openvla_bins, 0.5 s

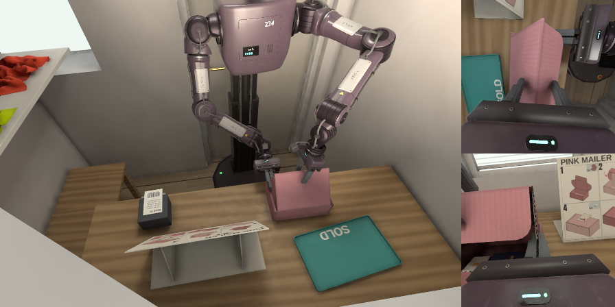R 171 135 991, 13 84 -53, -99 12 -6, 2. L 279 81 936, -15 73 66, -12 -68 72, 57. Base. Camera 946, -4 -66 -75

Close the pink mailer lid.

128 128 128 128 127 128 33 129 139 127 165 123 130 130 128 128 128
